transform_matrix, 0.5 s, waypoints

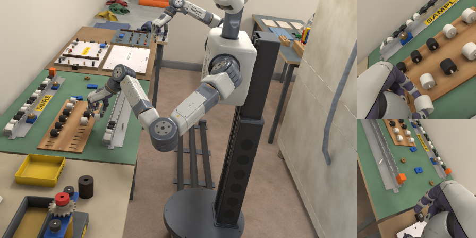R 355 -440 225, 0 0 -100, 77 64 0, 25, tips 15 19 124, 15 75 125, 6 43 74, -10 40 66, -21 39 59. L 566 179 64, 1 0 -100, -100 -1 -1, 9, tips 15 -29 124, 15 -63 125, 6 -44 66, -10 -41 58, -21 -40 53. Base. Camera 301 1512 813, -5 -88 -48, -99 -1 12
right matrix: -0.641 0.767 0.001 0.355 0.767 0.641 -0.001 -0.440 -0.002 0.000 -1.000 0.225; gripper: 0.025; thumb: 0.015 0.019 0.124; index: 0.015 0.075 0.125; middle: 0.006 0.043 0.074; ring: -0.010 0.040 0.066; little: -0.021 0.039 0.059
left matrix: 0.010 -1.000 0.006 0.566 -1.000 -0.010 0.003 0.179 -0.003 -0.006 -1.000 0.064; gripper: 0.009; thumb: 0.015 -0.029 0.124; index: 0.015 -0.063 0.125; middle: 0.006 -0.044 0.066; ring: -0.010 -0.041 0.058; little: -0.021 -0.040 0.053
base: 0.000 0.000 0.000

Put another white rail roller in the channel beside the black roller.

right thumb: 0.014 0.020 0.125; middle: 0.006 0.044 0.074; ring: -0.010 0.041 0.066
left matrix: 0.009 -1.000 0.000 0.506 -1.000 -0.009 0.002 0.132 -0.002 0.000 -1.000 0.054; gripper: 0.000; thumb: 0.016 -0.042 0.120; index: 0.017 -0.049 0.120; middle: 0.006 -0.045 0.063; ring: -0.011 -0.042 0.056; little: -0.021 -0.041 0.051
